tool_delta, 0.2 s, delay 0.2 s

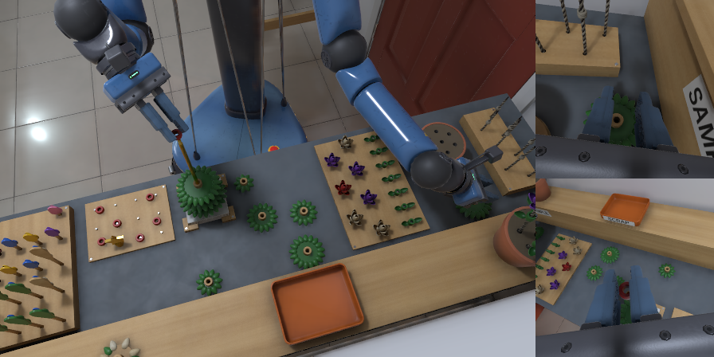R -169 557 362, 57 60 -56, -70 0 -71, 17. L 487 818 360, 80 60 6, 9 -2 -100, 28. Base. Camera 883, -2 90 44, 100 2 0

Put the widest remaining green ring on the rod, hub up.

R500500499500500500483 L495499503501499502500 B500500500
